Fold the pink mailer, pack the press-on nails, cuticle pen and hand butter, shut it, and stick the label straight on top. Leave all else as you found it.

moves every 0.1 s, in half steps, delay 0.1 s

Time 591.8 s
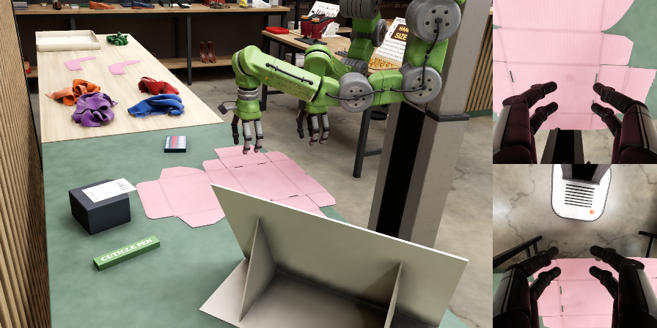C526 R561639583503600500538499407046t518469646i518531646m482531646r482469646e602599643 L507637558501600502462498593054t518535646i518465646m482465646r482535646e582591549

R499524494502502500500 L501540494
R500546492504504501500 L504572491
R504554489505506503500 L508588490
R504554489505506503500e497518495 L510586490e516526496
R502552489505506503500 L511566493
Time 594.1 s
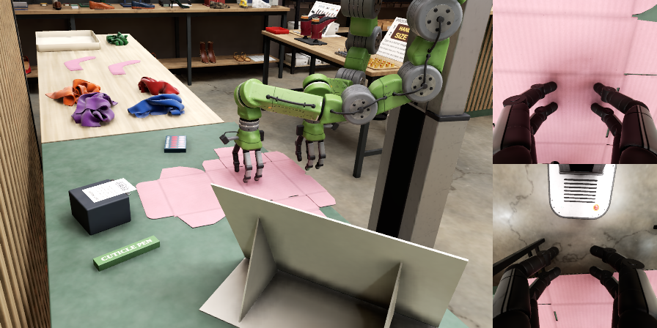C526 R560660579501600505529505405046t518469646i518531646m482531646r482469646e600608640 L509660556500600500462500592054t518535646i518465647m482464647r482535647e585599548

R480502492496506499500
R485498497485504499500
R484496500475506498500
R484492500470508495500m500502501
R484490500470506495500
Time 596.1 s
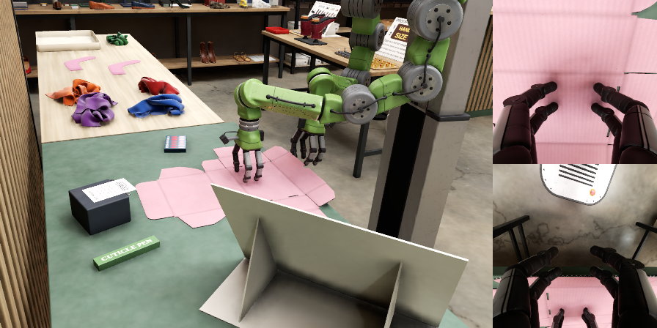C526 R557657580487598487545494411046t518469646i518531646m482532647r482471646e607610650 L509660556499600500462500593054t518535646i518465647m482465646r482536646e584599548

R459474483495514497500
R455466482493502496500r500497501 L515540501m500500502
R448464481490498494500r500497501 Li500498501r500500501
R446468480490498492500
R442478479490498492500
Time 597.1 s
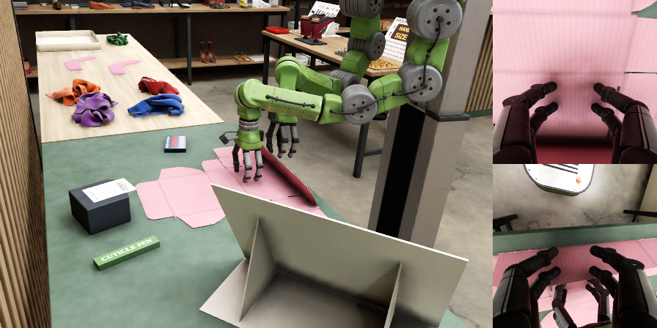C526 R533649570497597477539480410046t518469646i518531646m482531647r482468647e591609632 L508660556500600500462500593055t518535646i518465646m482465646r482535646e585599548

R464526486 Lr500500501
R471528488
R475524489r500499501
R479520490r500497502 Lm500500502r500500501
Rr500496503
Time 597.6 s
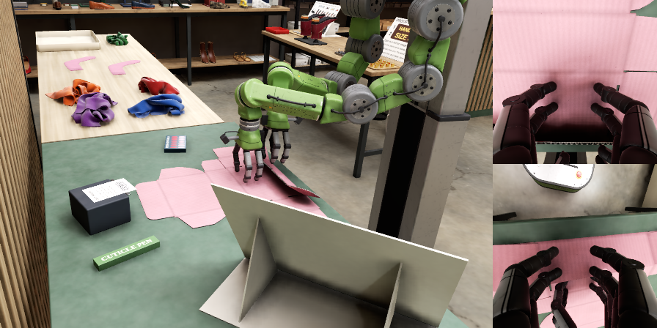C526 R530652569496597477538480410046t518469646i518531646m482531647r482471643e589609631 L509660556499600500463500593055t518535646i518464647m482465646r482535647e585599548

R483518490r500495505
Rr500494505
R483520490r500493506
Rr500492506 Lr500501501
Rr500491507 Lm500499502
Rr500490507 Li500500501
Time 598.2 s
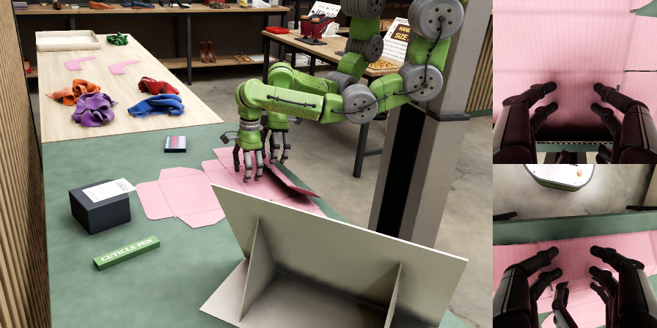C526 R529652569495597477537481409046t518469646i518531646m482531647r482472644e589610631 L509660556499600500463500593055t518535646i518464647m482465646r482535647e584599548

hold
R490518490r500489506 Lt500503500i500497501m500496502r500504501
R517496502r500488506 L510538500t500508500i500490500m500489501r500511500
R549472515498494499500r500487505 L508534500t500509500i500486500m500485501r500515500
R579464529500496500500 L508530498t500507500i500485501m500483501r500518500
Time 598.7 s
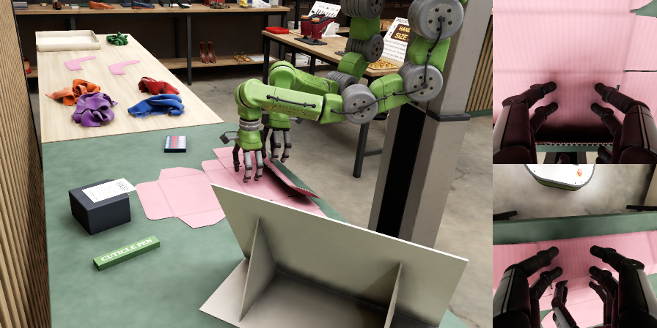C526 R532650570494597477539481410046t518469646i518531646m482531647r482466650e593609634 L508660556500600501463499593061t518541646i518463646m482464646r482536646e584599548

R586460534502496501500t500503500i500498500m500497500r500508499 L505526497i500484501m500483501r500517500
R554456518510492506500t500505500i500495500m500495500r500510497 L505522495i500483501m500482501r500513500
R514452499514486509500m500495500r500495496e494468493 L502518491i500483501m500482501r500508500e507510496
R495468487514476507500t500505500i500496500m500495500r500495497 L502516489i500486501m500484501r500499500
R494488485509466504500i500496500r500501498 L500512490m500487500r500493500
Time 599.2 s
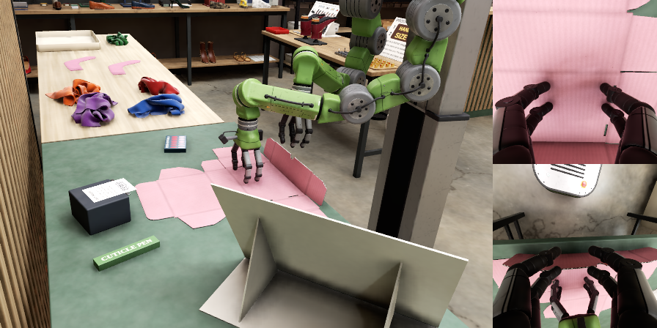C526 R545639576490598482545488411039t518473646i518527646m482527647r482468648e599606639 L508660557501600500462500593076t518545646i518453646m482454647r482554647e584599548

R497496488507462504500r500511499 L500508492r500492500
R498494492507462504500t500501500r500512500 L501504496i500497500m500495499
R498494492505462505500t500503500i500497500m500496499r500502500 L501496498i500499500m500506500r500497500
R500494492505462503500t500508498i500489497m500488497r500506498 L500486498i500500501m500511500
R500494492505462503500t500499500i500500501m500501500r500504500 L500476500i500504500m500510500
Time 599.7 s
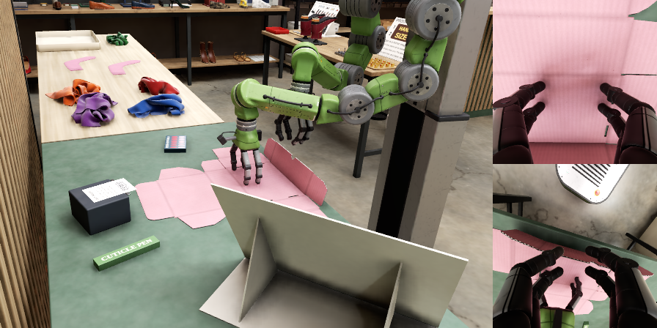C526 R544637572492599486574497433029t518478646i518522646m482522646r482472647e596602635 L507659556501600502462499592083t518545646i518446647m482446647r482546646e583599548

R500494492505464505500t500497501i500503501m500504501 L502470500t500501500i500501500m500501500r500497500
R500494492505464505500t500496501 L502454500t500496500i500507499m500503500r500492500
R499496494505462503500 L503442497t500492500i500511500m500508500r500488500
R499496494505462503500 L506446480t500492500i500511500m500512500r500488500
R498498492505464503500 L509458459t500491500i500512500m500512500r500488500
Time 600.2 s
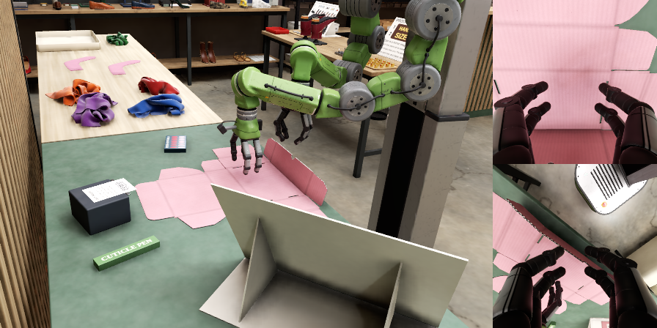C526 R543635570493599488593502463030t518477647i518523647m482524647r482477646e594598633 L507648555500600502462498593069t518540646i518455647m482456647r482537647e584595547

R498498492505464503500 L513470440498500500500t500489500i500512500m500512500r500488500
R498498492505462503500 L514480427t500489500i500512500m500512500r500488500
R500498492505462503500 L515486423t500488500i500512500m500512500r500488500
R500500492505462503500 L515486425498500499500t500488500i500512500m500512500r500488500
R498502492503462503500 L515484425t500488500i500513500m500512500r500495500
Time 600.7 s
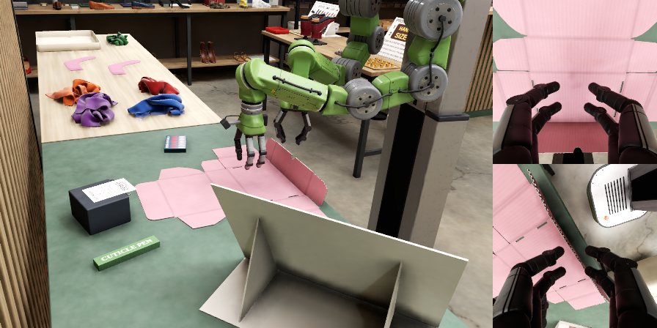C526 R542635568495599491600505498030t518477647i518523647m482524647r482477647e592596630 L510641537500600502462498593035t518524647i518473647m482474647r482520647e586593541

R499506494503464503500 L515484425t500493500i500513500m500512500r500495500
R499508494505464503500 L517486424498500500500t500495500i500506500m500506500r500496500
R499508494504466501500 L514486429t500497500i500506500m500505500
R499504496502478501500 L510490457t500494498i500508497m500508497r500492497
L505496485t500499500i500503500m500502500r500499500
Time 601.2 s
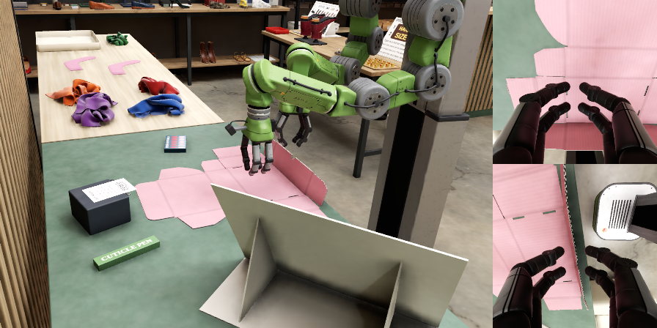C526 R542637566496600493595506530030t518477647i518523647m482524647r482477647e591594629 L514637518500600501462499593011t518513647i518486647m482487647r482512647e588590535

hold
R503500503
hold
hold
R502500501
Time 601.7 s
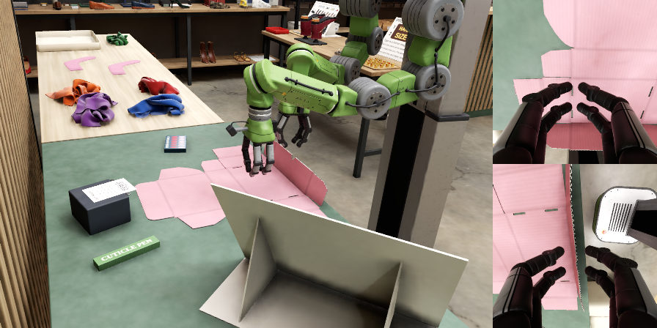C526 R542637566495600493595507531030t518477647i518523647m482524647r482477647e591595629 L514637517500600500462499593008t518512647i518488647m482488647r482511647e588590535

R507500503 L503498503
hold
hold
hold
R500522500499498502500t500503500i500497500m500497500r500503500e503506505
R500544500497498505500t500505500i500495500m500495500r500505500
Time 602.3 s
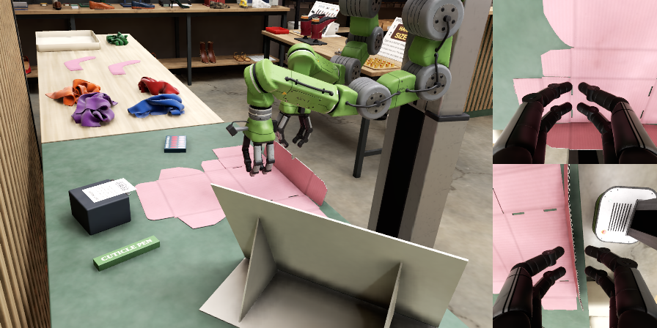C526 R542637566495600492595507531030t518477647i518523647m482524647r482477647e592595630 L514637517500600500462500593008t518512647i518488647m482488647r482511647e588590535

R502552500497500505500t500505500i500495500m500495500
R502548500497500505500t500505500i500495500m500495500r500505500
R502530500t500503499i500496499m500496499r500504499
Rt500509497i500486495m500486495r500514495
Rt500501499i500497499m500497499r500502499
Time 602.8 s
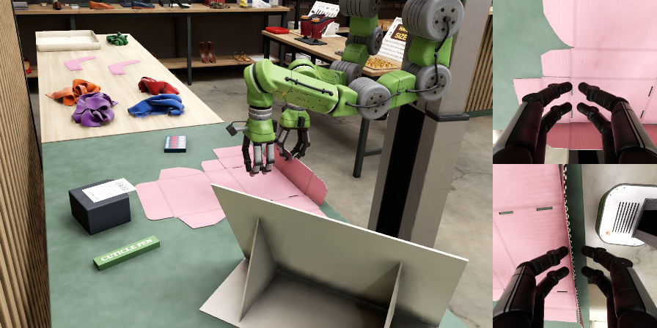C526 R542648566492599491594510532016t518484646i518516646m482516646r482484646e594600632 L514637517500600500462500593008t518512647i518488647m482488647r482511647e588590535

Rt500505498i500492497m500492497r500508497
Rt500511496i500486494m500486494r500514494
Rt500519492i500475487m500476487r500525487
Rt500495503i500507504m500506503r500493504
Rt500502499i500496499m500494498r500503499
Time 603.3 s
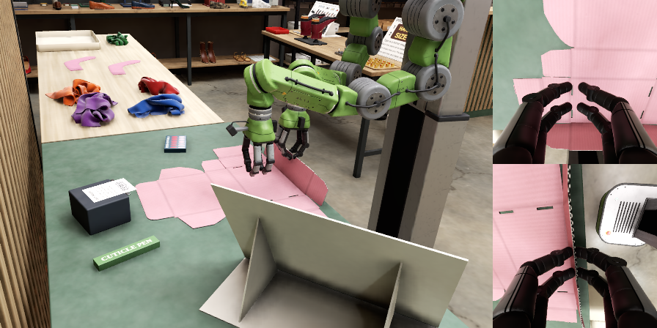C526 R542648566492599491594511532000t518492644i518506643m482508643r482494642e594600632 L514637517500600500462499593008t518512647i518488647m482488647r482511647e588590535

Rt500510495i500484492m500482492r500515493
R499500504t500517490i500475485m500474485r500524485
R487500522500502502500t500516491i500478487m500476486r500523486
R473498541500504502500i500479488r500522487
R467498553500504500500t500515492i500480488r500521488
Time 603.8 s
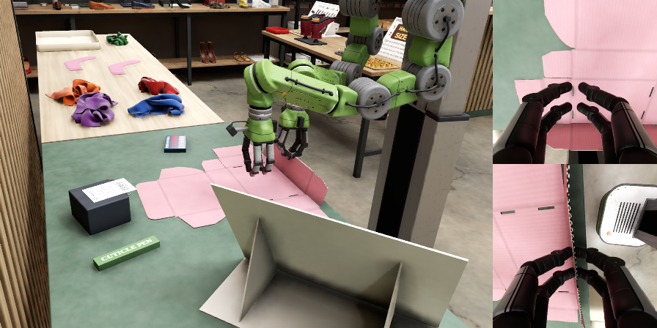C526 R541648568491599491594511532000t518491644i518505643m482507644r482494643e594600632 L514637517500600501462499593008t518512647i518488647m482488647r482511647e588590535

R470500550500504500500t500512495i500485492m500482491r500516492
R482500531500504500500t500504498i500495497m500493497r500506497
Rt500499500i500501500m500501500r500499500
Rt500499500i500501500m500501500
Rt500498500i500501500m500501500r500498500
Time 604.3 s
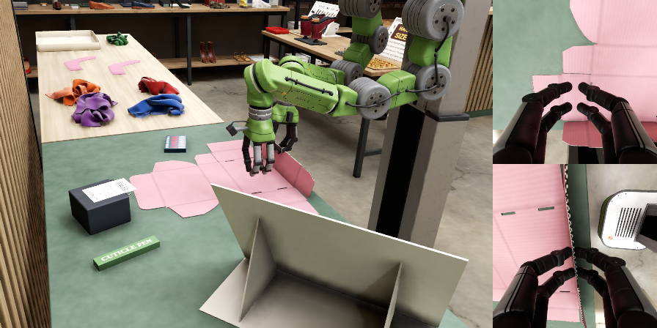C526 R534648577491599491595511529001t518490644i518506643m482509644r482493643e595600635 L514637517500600500462500593008t518512647i518488647m482488647r482511647e588590535

Rt500498500i500502500m500501500r500498500
Rt500498500m500502500r500498500
hold
Ri500505501m500503500r500497501
Rt500497501i500507502m500505501r500495502
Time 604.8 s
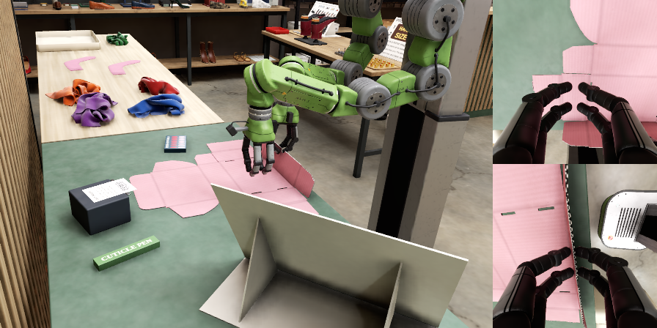C526 R534648577491599491595511529006t518487644i518509644m482512644r482490643e595600635 L514637517500600500462500593008t518512647i518488647m482488647r482511647e588590535

Rt500496502i500508503m500505502r500493503
Rt500496502i500506502m500504502r500494502
Rm500503501
Rr500498501
Rt500499500i500501500
R502494501t500497500i500503500m500503500r500496500 Lt500502500i500497500m500497500r500503500
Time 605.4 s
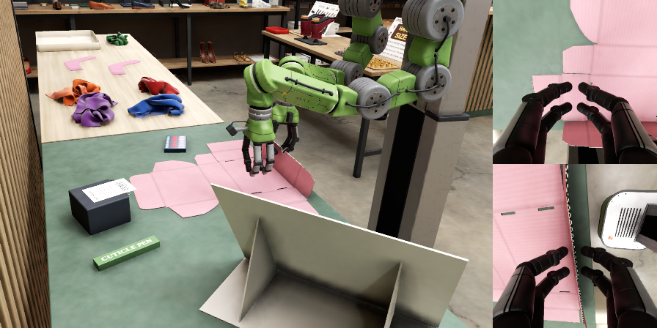C526 R534648577491599491595511529019t518483646i518517646m482518646r482483646e595600635 L514637517500600500462500593008t518512647i518488647m482488647r482511647e588590535

R512460506t500495500i500505500m500504500r500495500 Lt500508500i500492500m500491500r500509500
R515430511500498500500t500497500i500503500m500503500r500497500 Lt500513500i500487500m500486500r500514500
R488434519502488501500t500493500i500507500m500507500r500493500 Lt500516500i500483500m500483500r500517500
R453454529504476501500t500492500i500509500m500509500r500491500 Lt500517500i500482500m500482500r500518500
R432472534504470501500t500493500 Lt500515500i500483500m500484500r500516500
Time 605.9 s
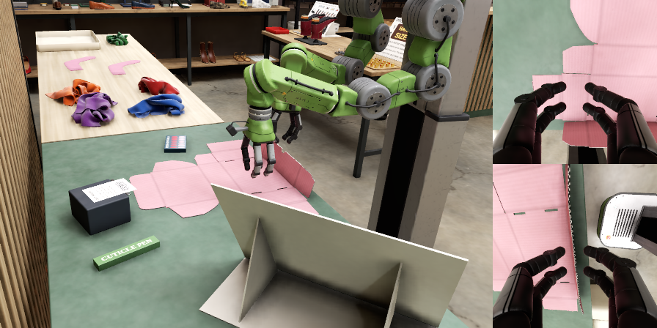C526 R533636580491599491593512535032t518476646i518524646m482524646r482476646e593594634 L515637517500600500462499593038t518528647i518473647m482473647r482527647e588590535

R424480534505468503500 Lt500510500r500511500
R424484534505466503500
R426488534505468503500
R426488534505468505500
R426488536505468505500
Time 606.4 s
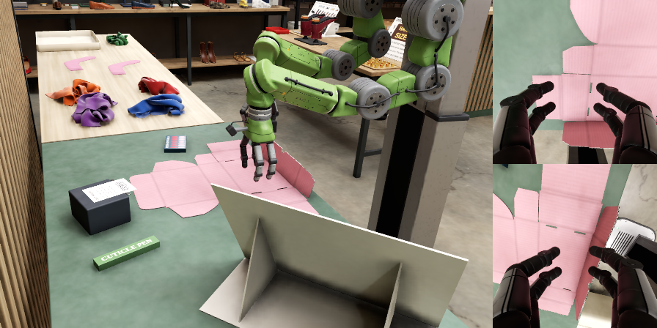C526 R513632589492599493578511561043t518470646i518530646m482530646r482470646e581588630 L514637517500600500462500593064t518540647i518460647m482460647r482540647e588590535

R426488536505468505500
R430488533505470503500
R455492521503480503500
hold
hold
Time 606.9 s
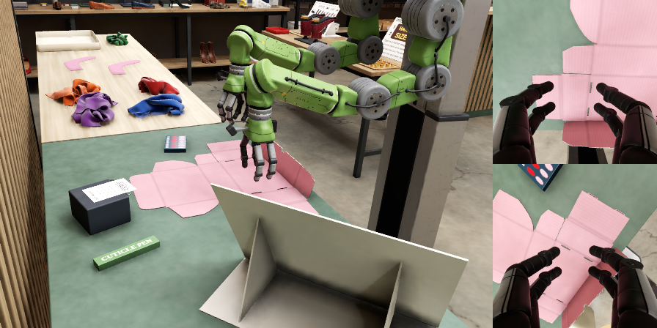C526 R496630596492600494561510579043t518470646i518530646m482530646r482470646e571584628 L514637517500600500462500593064t518540647i518460647m482460647r482540647e588590535

hold
hold
hold
R500498498
hold
